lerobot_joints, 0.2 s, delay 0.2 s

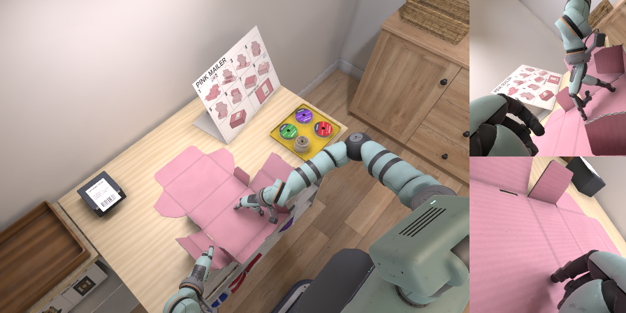R joints 66 39 -81 98 51 -62 78, 491 -38 10, 0 0 -100, 88 48 0, 62, tips 13 -12 102, 13 89 104, 5 37 63. L joints 12 47 -5 116 104 -69 -18, 431 203 128, 21 -36 -91, -45 79 -42, 29, tips 13 -11 91, 13 -68 92, 6 -36 63. Torso joints 272. Base. Camera 179 330 1131, 39 -38 -84, -72 -69 -2
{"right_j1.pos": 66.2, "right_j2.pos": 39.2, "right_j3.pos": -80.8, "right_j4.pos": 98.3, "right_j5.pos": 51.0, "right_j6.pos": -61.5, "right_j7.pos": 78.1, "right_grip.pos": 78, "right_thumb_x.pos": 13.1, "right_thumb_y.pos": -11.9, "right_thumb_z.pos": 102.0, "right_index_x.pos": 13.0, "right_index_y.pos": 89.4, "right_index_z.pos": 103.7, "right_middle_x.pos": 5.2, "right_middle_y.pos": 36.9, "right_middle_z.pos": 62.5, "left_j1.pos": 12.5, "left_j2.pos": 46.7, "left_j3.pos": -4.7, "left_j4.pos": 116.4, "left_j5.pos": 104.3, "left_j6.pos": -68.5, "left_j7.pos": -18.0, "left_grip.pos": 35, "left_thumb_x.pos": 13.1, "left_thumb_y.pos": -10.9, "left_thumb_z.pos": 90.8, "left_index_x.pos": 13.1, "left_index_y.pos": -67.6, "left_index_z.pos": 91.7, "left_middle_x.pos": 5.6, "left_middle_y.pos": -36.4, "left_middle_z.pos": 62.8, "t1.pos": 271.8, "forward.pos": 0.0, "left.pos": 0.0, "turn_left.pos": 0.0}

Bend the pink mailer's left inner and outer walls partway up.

{"right_j1.pos": 65.4, "right_j2.pos": 38.3, "right_j3.pos": -81.5, "right_j4.pos": 96.6, "right_j5.pos": 50.4, "right_j6.pos": -60.4, "right_j7.pos": 77.4, "right_grip.pos": 59, "right_thumb_x.pos": 16.8, "right_thumb_y.pos": -4.5, "right_thumb_z.pos": 103.5, "right_index_x.pos": 15.0, "right_index_y.pos": 73.6, "right_index_z.pos": 106.8, "right_middle_x.pos": 5.2, "right_middle_y.pos": 36.7, "right_middle_z.pos": 61.7, "left_j1.pos": 21.9, "left_j2.pos": 42.3, "left_j3.pos": -13.7, "left_j4.pos": 122.6, "left_j5.pos": 90.4, "left_j6.pos": -68.9, "left_j7.pos": 0.1, "left_grip.pos": 35, "left_thumb_x.pos": 13.5, "left_thumb_y.pos": -11.1, "left_thumb_z.pos": 90.7, "left_index_x.pos": 12.8, "left_index_y.pos": -67.7, "left_index_z.pos": 91.6, "left_middle_x.pos": 5.6, "left_middle_y.pos": -36.4, "left_middle_z.pos": 62.9, "t1.pos": 271.4, "forward.pos": 0.0, "left.pos": 0.0, "turn_left.pos": 0.0}
